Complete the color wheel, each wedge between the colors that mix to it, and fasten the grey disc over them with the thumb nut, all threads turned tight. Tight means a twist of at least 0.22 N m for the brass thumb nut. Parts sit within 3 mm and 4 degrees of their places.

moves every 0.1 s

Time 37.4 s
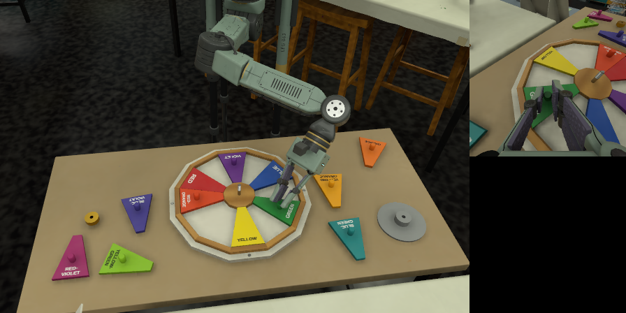C546 R530696403449567445427500568015e486648488

R500500500500500500510
R500500500500500500517
hold
hold
hold
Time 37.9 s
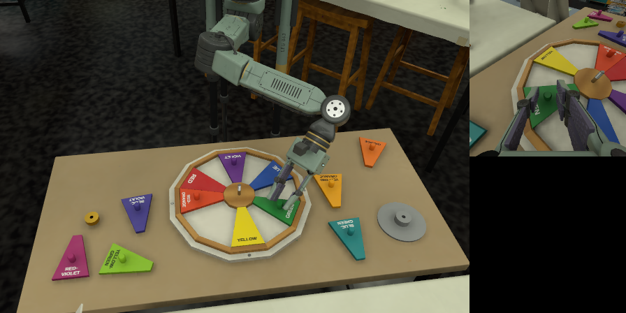C546 R530696403449567445427500568032e486647488

hold
hold
R497490500
R493481501500499500500
R481474503500496500500
R469475505499494501500
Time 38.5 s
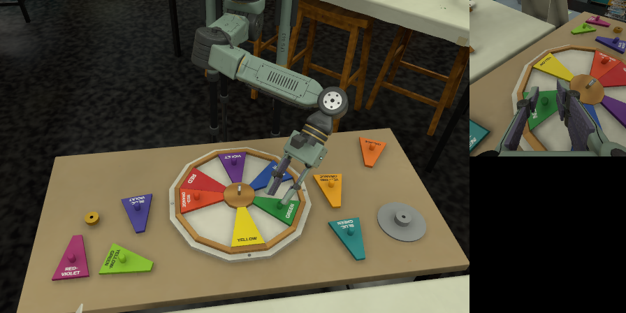C546 R526689404451567444425500566032e483644490

R456480507498492501500
R451489508498491501504
R447495505499491502500
R445498502499490502500
R445500502498490501500
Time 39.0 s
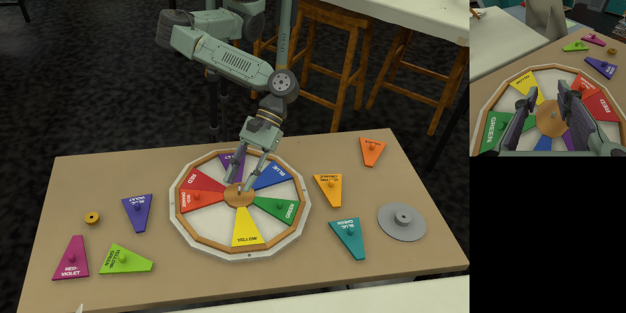C546 R501683407459563435415500553036e457639505

R443500503498490501500
R446500506498490501500
R445500508498490501500
R447500510498491501500e465506546
R447501511498491501500e469506547
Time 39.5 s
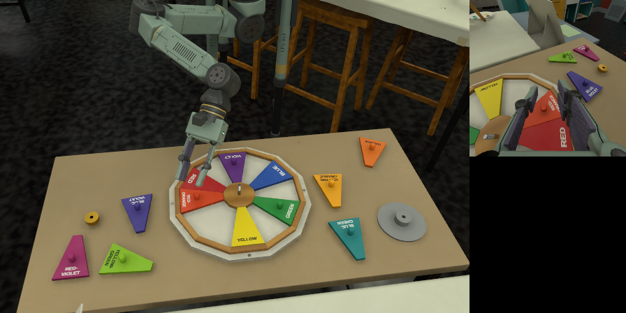C546 R472683410470560426407500537036e435642528

R450503512498491500500e473509545
R453505513498491500500e476512544
R460507513498492501500e482512537
R466510511498493501500e486512531
R473512508499495500500e490511523
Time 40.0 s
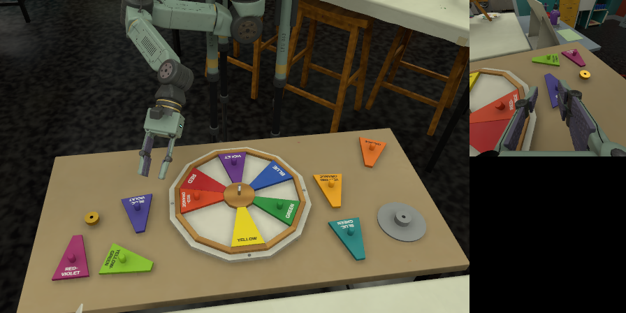C546 R449686417481557420403500522036e424647549

R479513505499497500500e493510516
R488511502499498500500
R494510501
R498506501
hold
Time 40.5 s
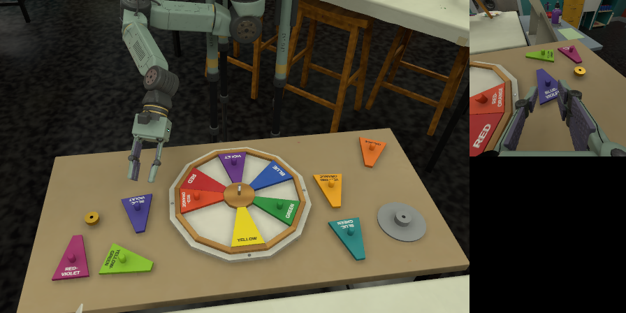C546 R443691418485556419402500519036e422652553

hold
hold
hold
R498501491
R497503482
R496506476
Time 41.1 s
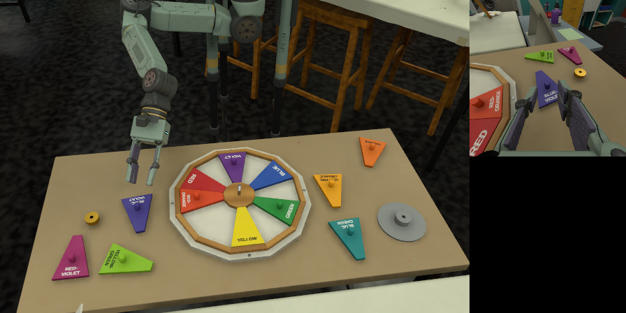C546 R442692415484556419402500519036e423652550

R496508475
R496511479
R497513485500500500492
R498512491
R500509495
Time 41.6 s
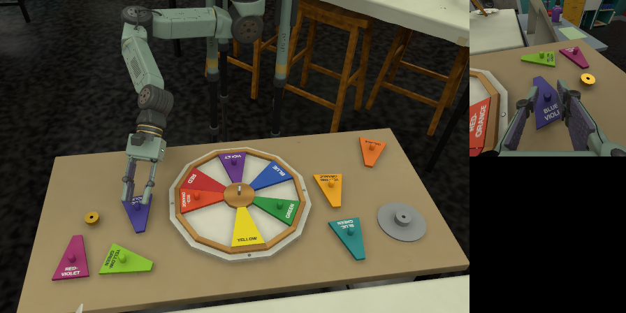C546 R440697405485557419402500519030e425657542

R500505498
hold
hold
R500500500500500500480
hold
hold
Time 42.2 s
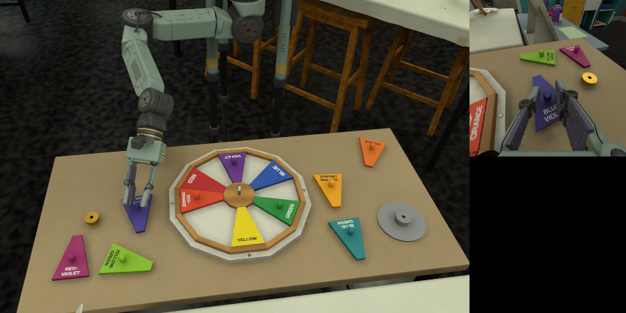C546 R440698405484556419402500519025e425658541

hold
hold
hold
hold
hold
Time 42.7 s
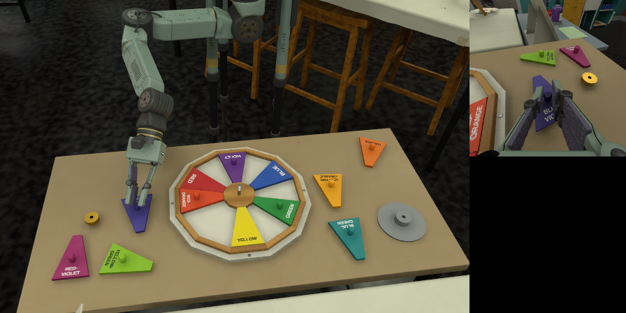C546 R440698405484556419402500519015e425658541

R502490501e501490502
R504480502500501500500
R512470506500503500500
R521467509501505500500
R532469514501508501500
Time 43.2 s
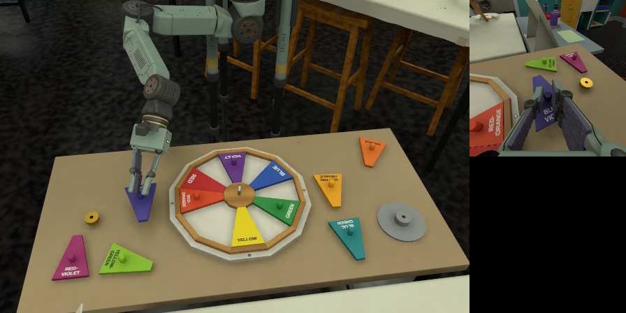C546 R445688407481557420403500523015e426650541

R541475518501510500500e511474491
R547486521501511500500
R549494521501512500500
R550499519501513500500e518494469
R551500516502513500500e521503461
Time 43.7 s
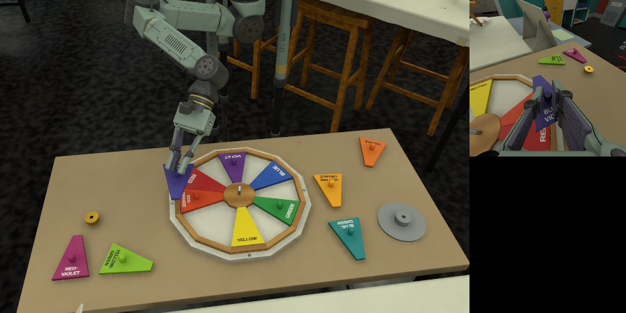C546 R469681417466557426409499541015e433641533

R553501515502513500500
R552501515501513500500
R550500519501513500500
R550501523501513500500
R547503525501512500500
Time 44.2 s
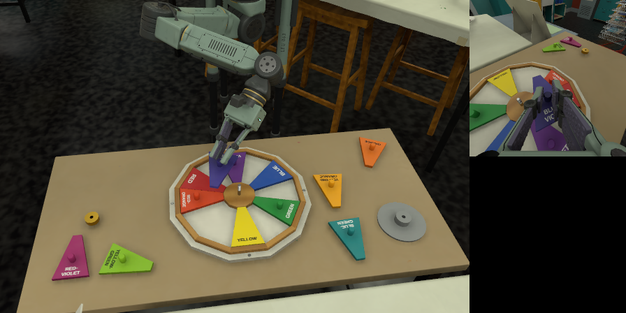C546 R495681426450559436421499561015e448639513

R544507525501511499500e538491472
R537511522502509499500e534494477
R530513519501507500500e529500480
R522516514501505500500e521506484
R516516510501504500500
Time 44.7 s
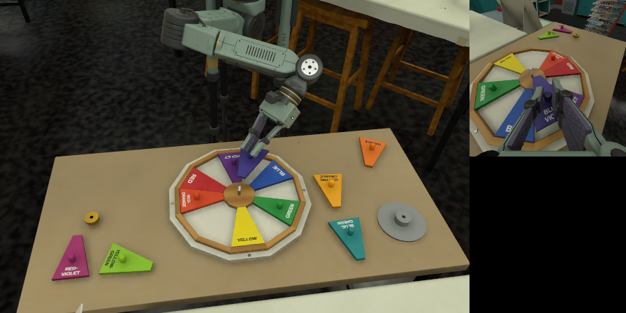C546 R513686437442560445430498572015e464638501

R509514506
R504511503
R501506501
hold
hold
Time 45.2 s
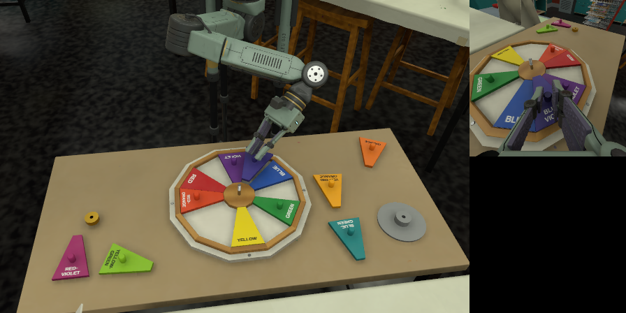C546 R515691439441560446432498573015e467640498

R500500500500501500500
hold
hold
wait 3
R500501499
R500502499501499499500
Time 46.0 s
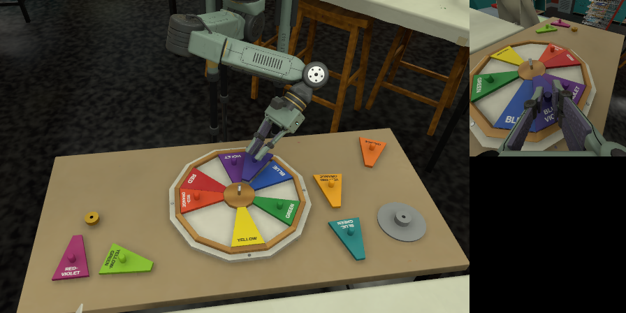C546 R515691438440560447432498574015e467640498

R500503499502499499500
R499503499502500499500
R499504499502500499500
R500505499502500499500
R500504499
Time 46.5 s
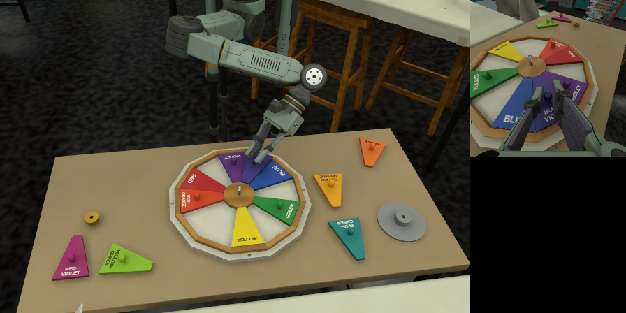C546 R515693438442564449432496573015e466641498

R500502498501500500500
R500502499499500501500
R500503501496500502500
R500505502494499502500
R500505502494500502500
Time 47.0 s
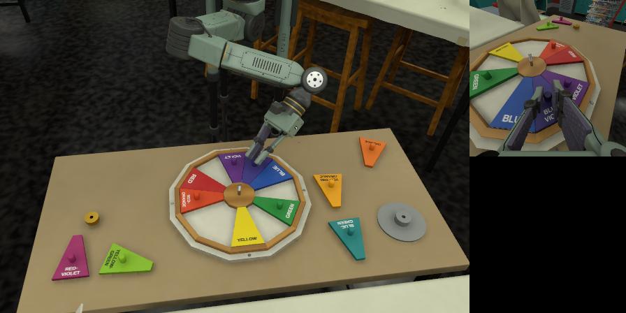C546 R515695438441559445432499573015e467642498

R501504502495500502500
R501503501
hold
hold
R500500500500500500510
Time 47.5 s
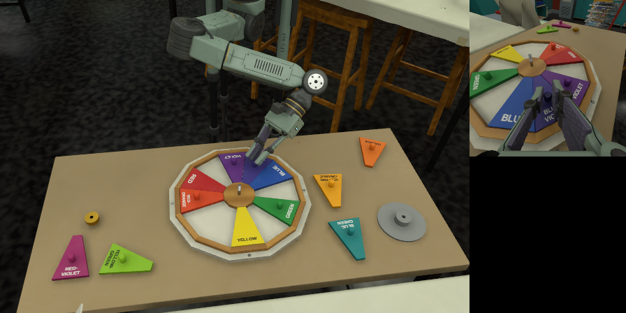C546 R516695439440556443432500573015e467642497

R500500500500500500517
hold
hold
hold
hold
hold
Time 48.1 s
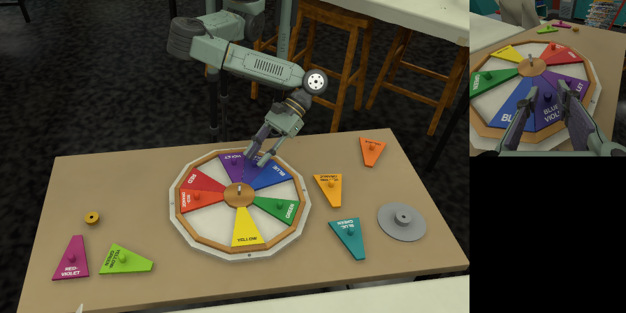C546 R516695439440556443432500573032e468642497

R500492500
R500484500
R499477500
R499475500
R500478500
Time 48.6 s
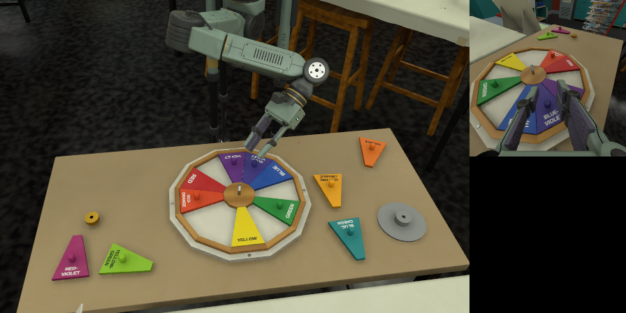C546 R515686439440556443432500573032e467638499

R501484500
R500492500
hold
hold
hold
B503499500
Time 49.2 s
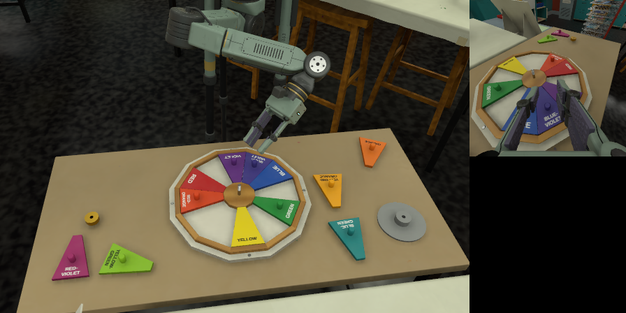C546 R515683439440556443432500573032e467636500

B512497500
R500501499 B525493500
B539490500
B550487500
B557485500
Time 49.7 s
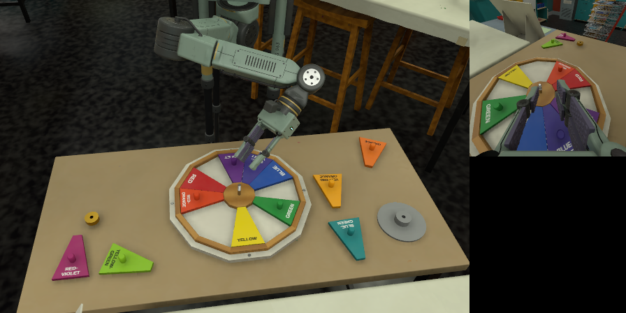C546 R509683422440556443432500573032e461636486

B562483500
B563483500
B559484500
B555485500
B546488500
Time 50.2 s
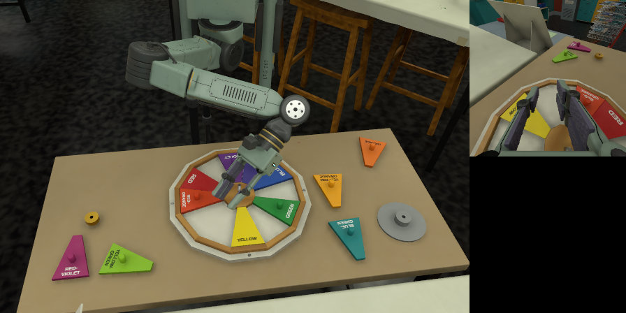C546 R496683392440556444432500573032e449636456

B536491500
B523494500
hold
hold
hold
